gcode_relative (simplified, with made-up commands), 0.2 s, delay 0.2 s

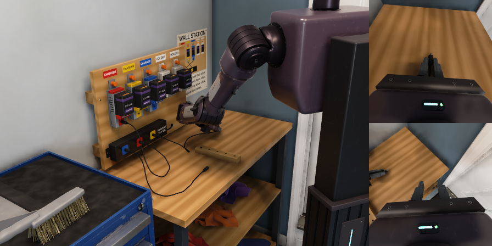R 490 -199 219, 64 -1 -76, 0 -100 1, 34. L 633 96 30, 45 -68 -58, -83 -55 0, 11. Base. Camera -869 720 719, 89 -27 -37, -30 -95 -3

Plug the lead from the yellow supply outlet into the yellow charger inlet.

T1 G91 G1 X-0.4 Y0.0 Z0.1
T2 G91 G1 X-15.1 Y10.5 Z18.4 A-0.2 B-0.4 C8.1 S0.0
